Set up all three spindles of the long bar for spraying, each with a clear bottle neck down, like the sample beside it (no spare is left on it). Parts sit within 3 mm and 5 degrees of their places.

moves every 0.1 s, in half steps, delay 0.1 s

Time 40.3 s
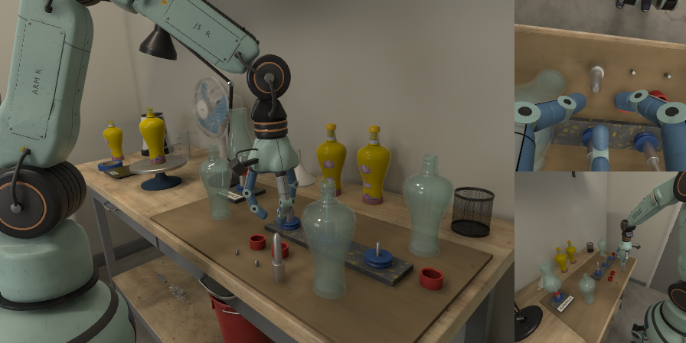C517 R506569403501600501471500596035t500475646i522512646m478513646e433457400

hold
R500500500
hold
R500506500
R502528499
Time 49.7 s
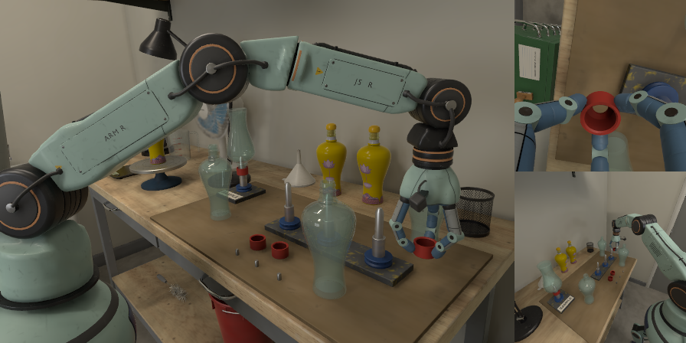C517 R569577392500600501459500591032t500476646i520512646m479512645e482495394

R462428543
R459438552
R460450557
R467468548
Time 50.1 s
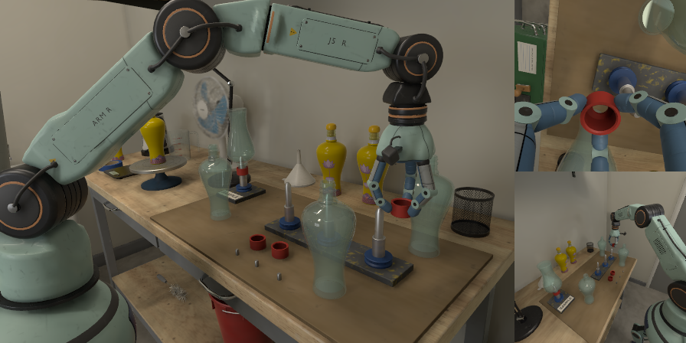C517 R561562402500600501459500591032t500476646i520512646m479512645e473484399

R475484534499500502500
R487494517
hold
hold
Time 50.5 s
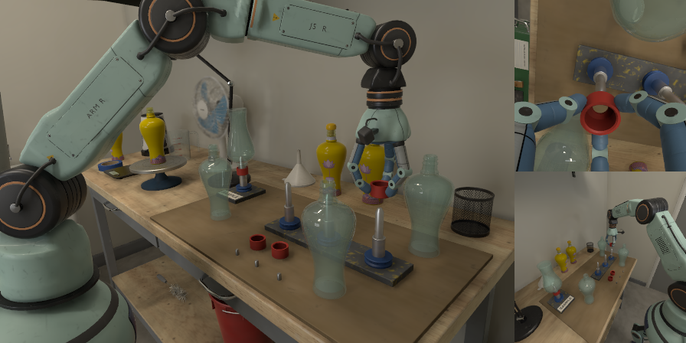C517 R556559408500600500459500591032t500476646i520512646m479512645e471481401

R501518498
R501536498
R502538501
R500534500
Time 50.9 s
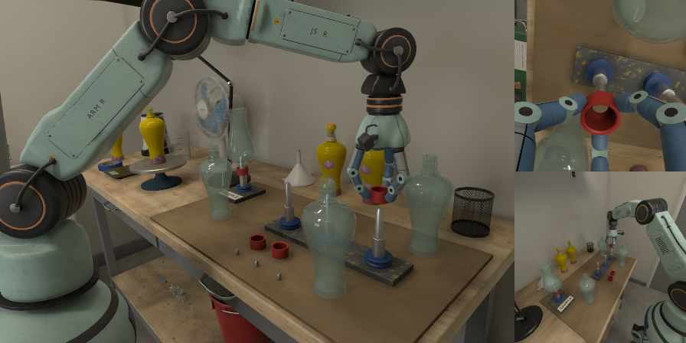C517 R556563408500600500459500591032t500476646i520512646m479512645e472483402

R500538500
R500548500
R500556500
R500556500
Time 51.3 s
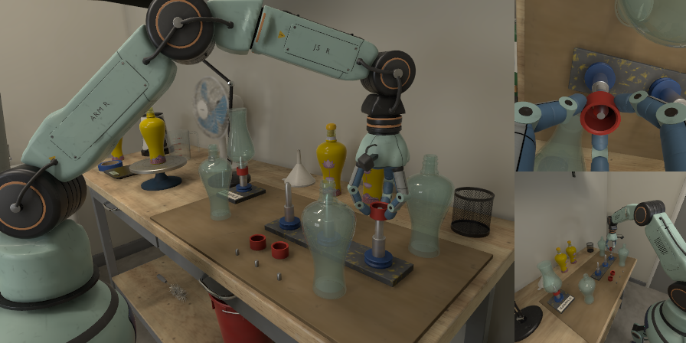C517 R556571408499600500459499591032t500476646i520512646m479512645e473484402

R500544500
R500526500t500514495i483489492m518491492
R500512500t500505499i494496498m506497498
Rt500499500i501500500m499500500
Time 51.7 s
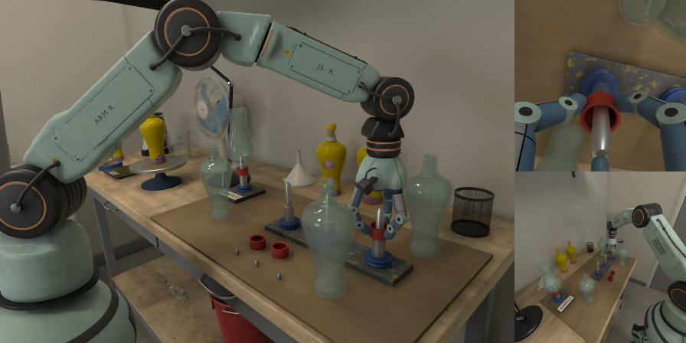C517 R556581408499600500459499591032t500476646i521512646m479512645e475487402

Rt500497500i502502500m497501500
Rt500495500i504502500m496502500
Rt500491500i507504500m493504500
Ri507504500
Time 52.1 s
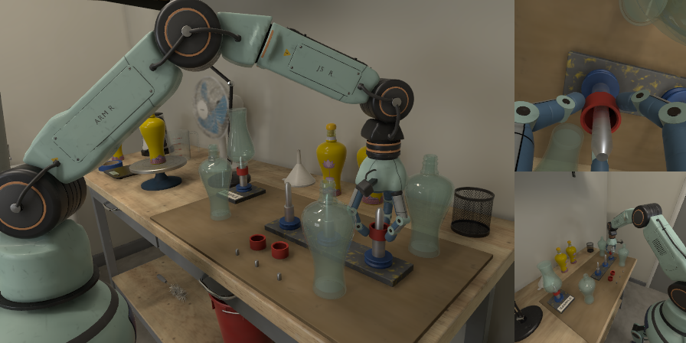C517 R557581408500600500459500591040t500472646i524514646m475514646e476487402

hold
Rm498502501
hold
Ri500500501
hold
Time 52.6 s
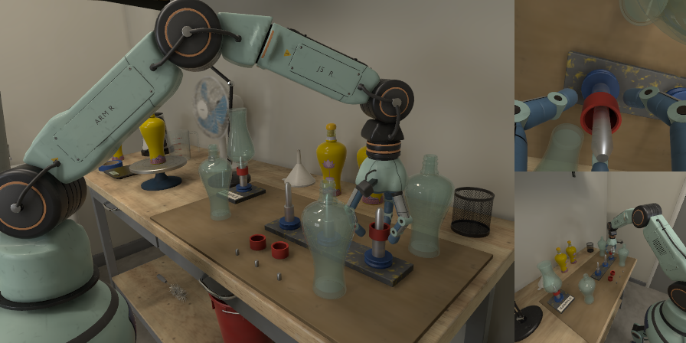C517 R557581408500600500459500591054t500466646i530518646m470517647e476487402

hold
R500474500t500498501i501501500m499501500
R496444501
R482424505500498500500
R465418512498494499500i501500500
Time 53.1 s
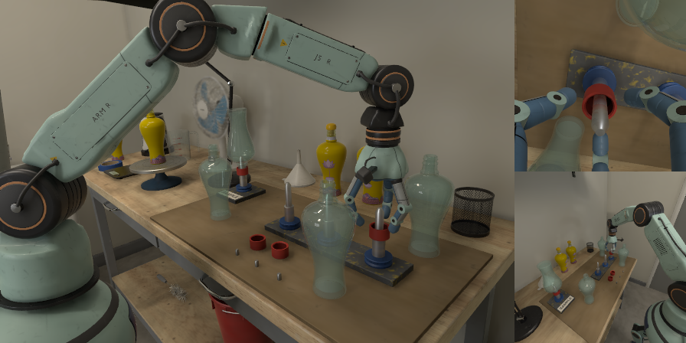C517 R555571408500600500458500591056t500464647i531518647m469518647e472483402

R441430522498490499500
R422452531500488500500
R411482534502488501500
R408506535499488502500
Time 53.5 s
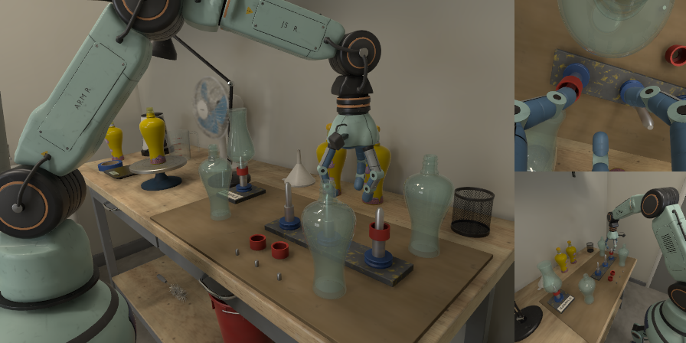C517 R539560414501600500451500587057t500464647i531518647m469518647e457470404

R410526536499488502500
R414540535499488502500
R419552532500488500500
R427562528500486500500
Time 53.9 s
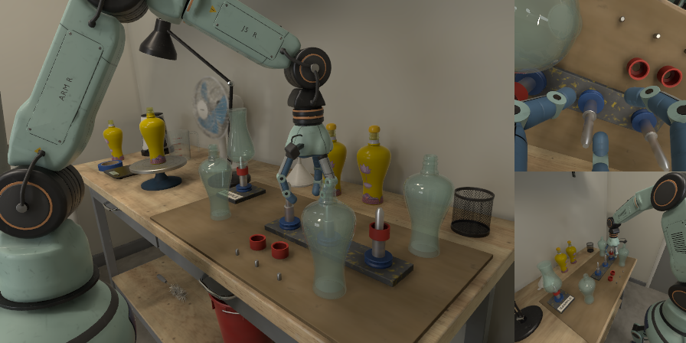C517 R520569422501600499443501582057t500464647i531518647m469518647e445463406

R435572520499488502500
R445580515501490502500
R464572508502492501500
R482556503
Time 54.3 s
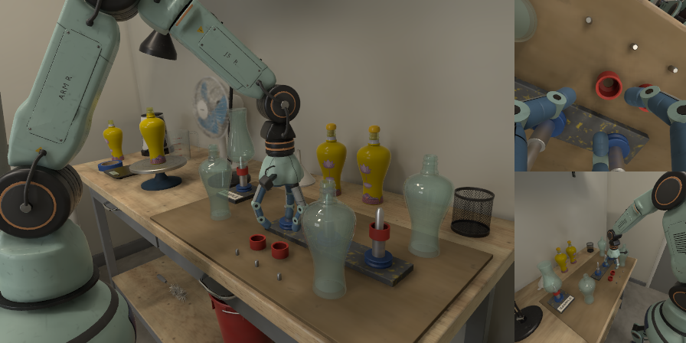C517 R509585425500600500437501577057t500464647i531518647m469518647e445464408

R494530500
hold
hold
hold
R498524499
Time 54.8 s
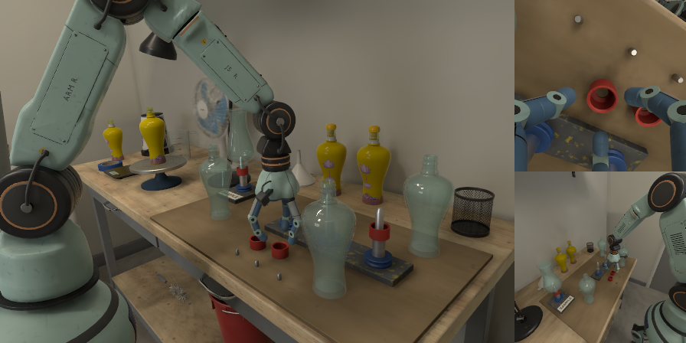C517 R508588425500600500436500577057t500464647i531518647m469518647e447465409

R496544501t500507500i494497500m505497500
R498544501t500513500i489494500m511494500
R499532502t500513500i489494500m510494500
R500518500t500503499i497498499m503498499
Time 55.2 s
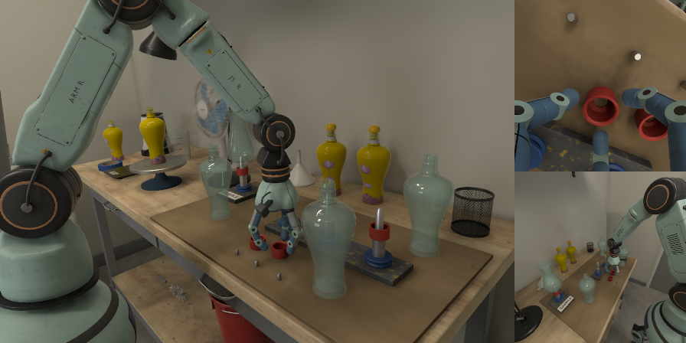C517 R507596425500600500436500577042t500472647i525515647m475515647e452468411

Rt500509497i489494496m510494496
Rt500514494i483490492m517490492
Rt500519492i477487488m523487488
Rt500518491i477487487m523486487
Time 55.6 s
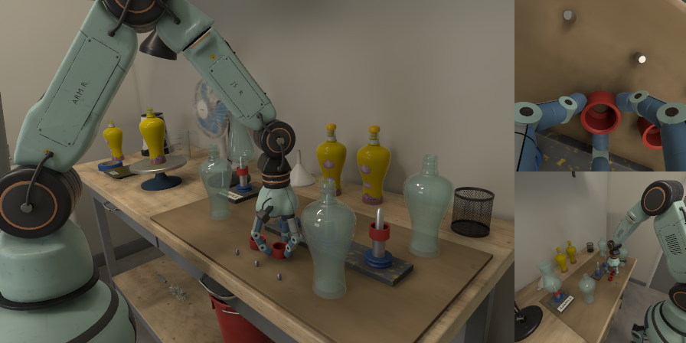C517 R507598425500600500436500577032t500477646i521512646m479513646e452469411

Rm523487488
R500496500t500518492m522487488
R502476501
R508454502
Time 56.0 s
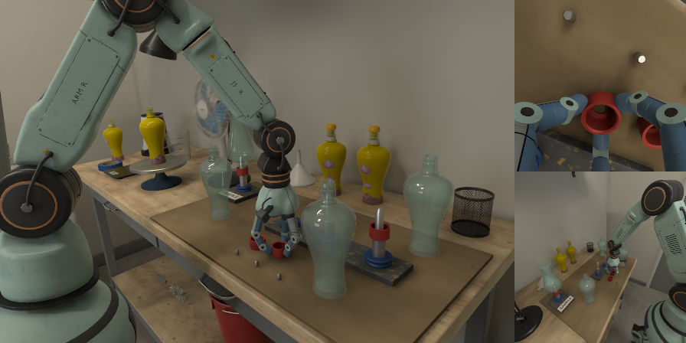C517 R508595425500600500436500577032t500477646i521512646m479513646e451468410

R519434506i477486487m523486487
R533420508499502502500
R541418508
R548418508
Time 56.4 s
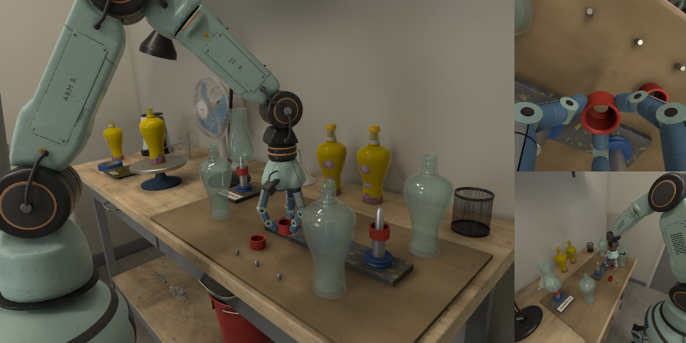C517 R513581427500600500437500578032t500477646i521512646m479513646e447465409

R554422508
R558430507
R566440511
R569450514
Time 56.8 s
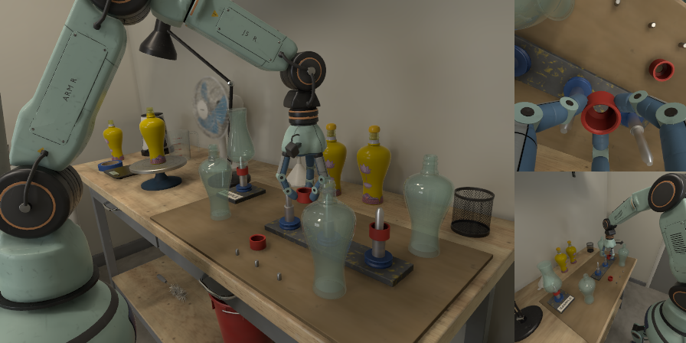C517 R527563429500600500437500578032t500477646i521512646m479513646e449466408

R557468513i478487488m522487488
R541484510
R521494506
R506500502
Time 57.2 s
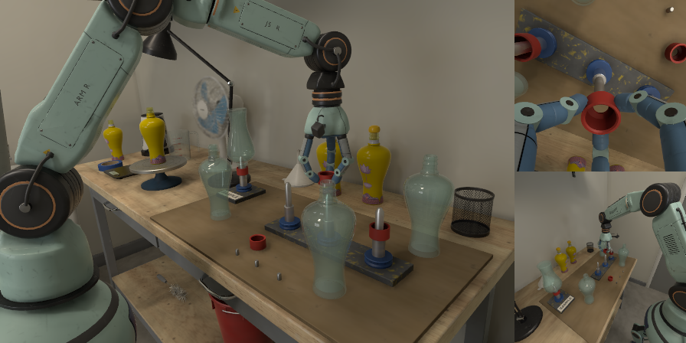C517 R536559431499600500437500578032t500477646i521512646m479513646e456470410

hold
hold
R500516500
R500532500
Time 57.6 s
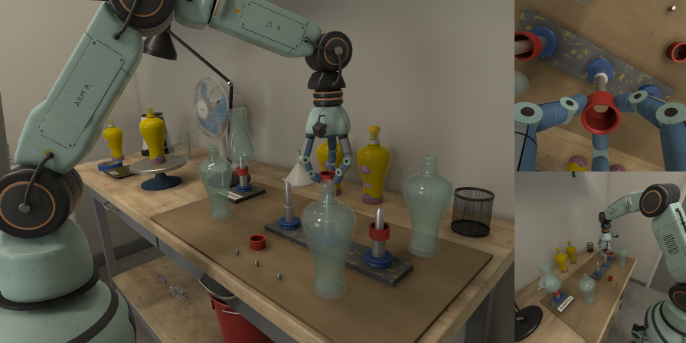C517 R536560431500600500437500578032t500477646i521512646m479513646e456471410

R499536502
R499532502
R498538499
R500548500
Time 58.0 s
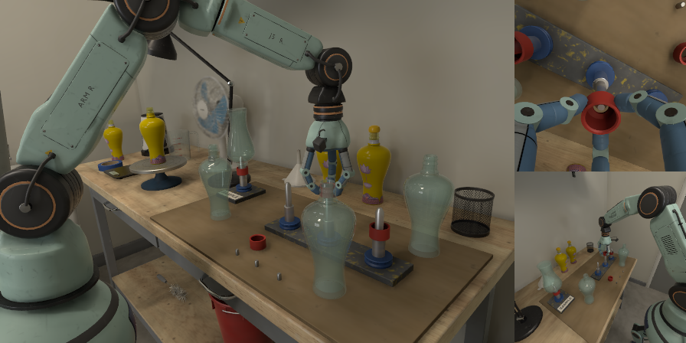C517 R536567431500600500437500578032t500477646i521512646m479513646e457472410

R500556500
R500558500
R500542500
R498526499t500513495i482490492m517490492
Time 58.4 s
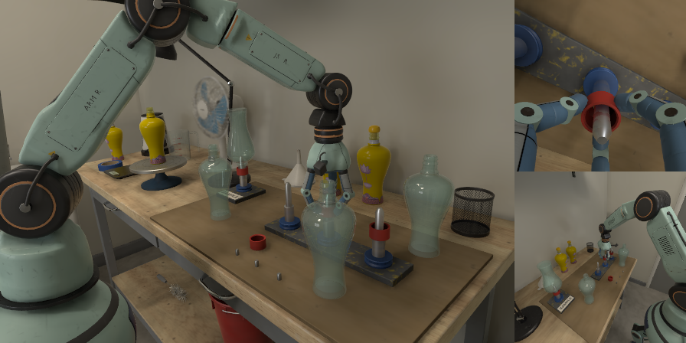C517 R536579431499600500437500578032t500477646i521512646m479513646e462475412

Rt500505499i494497498m506496498
R500504500t500499500i501500500m499500500
Rt500497500i503502500m497502500
Rt500495500i504502500m496503500
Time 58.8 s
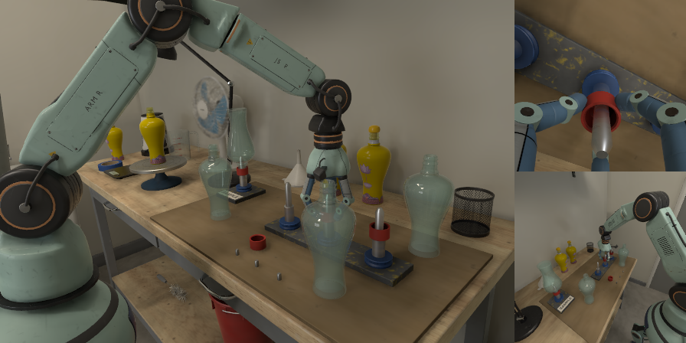C517 R536581431500600500437500578036t500475646i523513646m477513646e462476412

Rt500490500i508505500m492505500
Ri507504500m494503500
Ri504503500
hold
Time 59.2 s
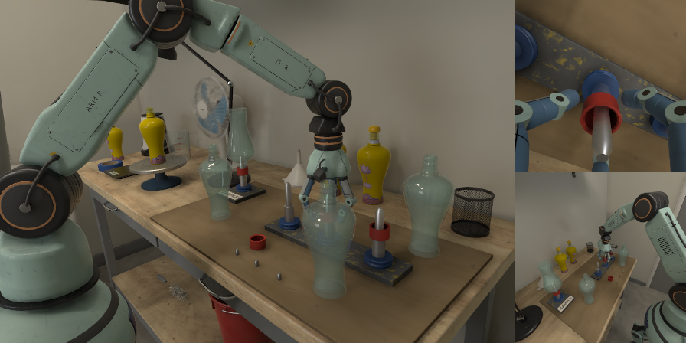C517 R536581431500600500437500578053t500465646i529518646m470517646e462476412

hold
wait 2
R500478500t500498500i502501500m498501500
R496458501
R474458496
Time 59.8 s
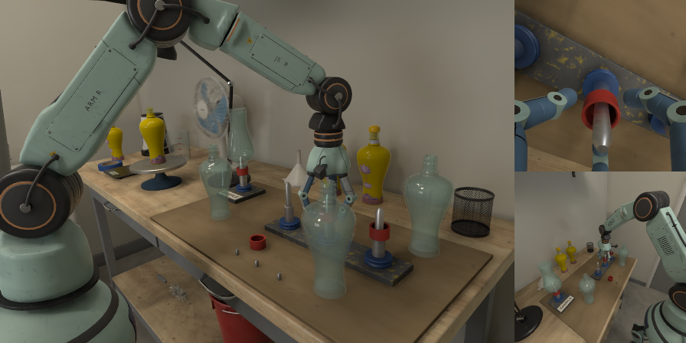C517 R536576431500600500437500578056t500464646i530518646m469518646e460474411

R450474493502502501500
R422490489502506501500
R403506488500508500500
R396520492500510500500
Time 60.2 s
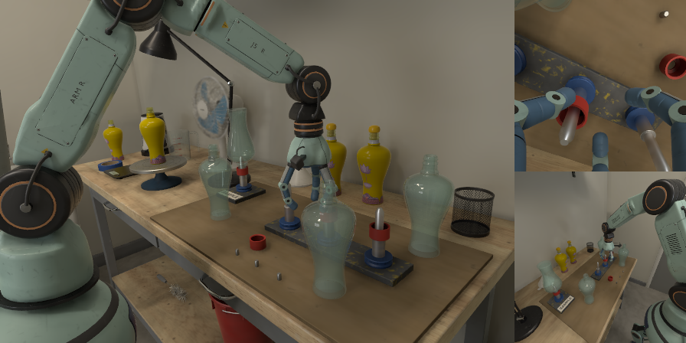C517 R520574429500600501440500580057t500463646i531519646m468518646e448465409

R398532501499510502500
R406546516499510502500
R420552530500508500500
R442548535499506502500
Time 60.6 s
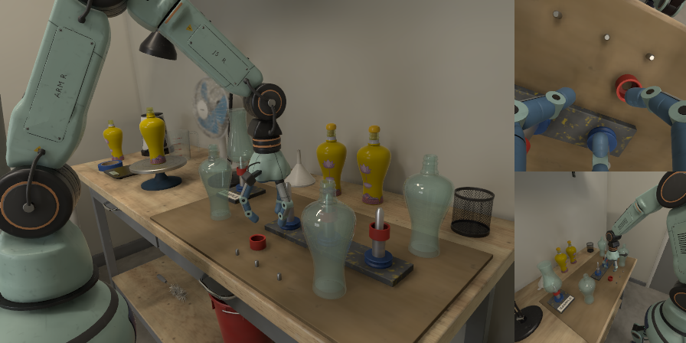C517 R501581431500600500445500584057t500463646i531519646m468518646e440461408

R466536531499504502500
R484522518
hold
hold
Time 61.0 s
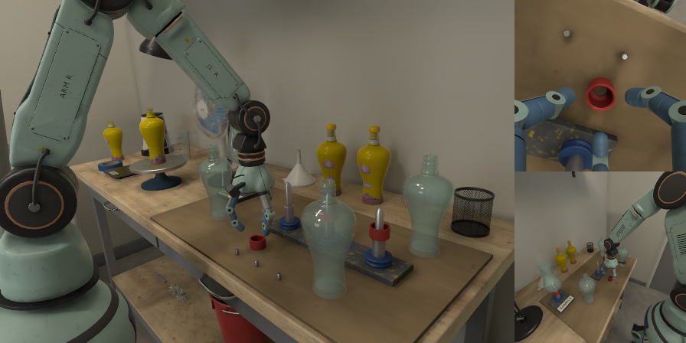C517 R495588437500600500447500585057t500463646i531519646m468518646e440462412

hold
R501524498
R499548498t500505500i496497500m504498500
R499546498t500511500i490494500m509495500
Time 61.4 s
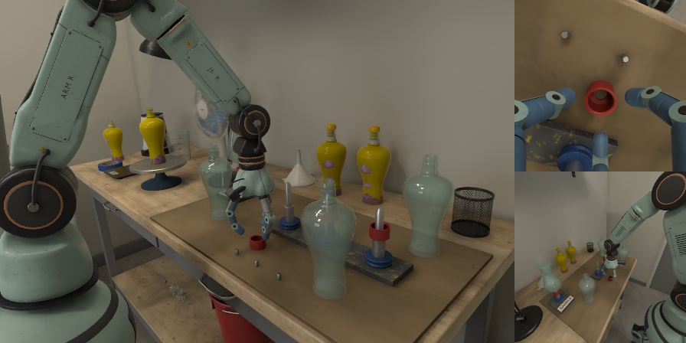C517 R495593436500600500447500585056t500464646i531518646m469518646e443464413

R500530500t500511500m509495500
R500516500t500511500i491494500m509494500
R500506500t500503499i496498499m503498499
Rt500508497i489494495m511494496
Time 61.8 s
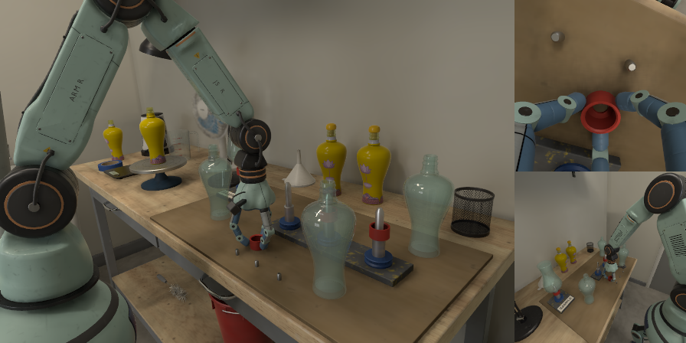C517 R494598436500600500447500585035t500475647i522513647m477513646e446466414

R500502500500502500500t500515493i481489490m519489490
Rt500518492i478487488m523487488
hold
R500496500
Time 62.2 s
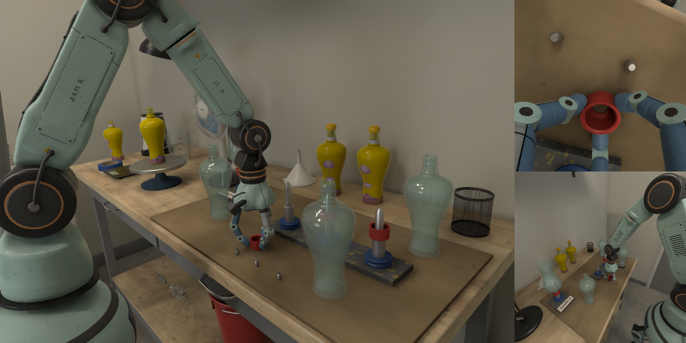C517 R494598436500600500448500585032t500477646i521512645m479512645e446466414

R501476502
R505452506
R512432516500496500500
R519422527500494500500
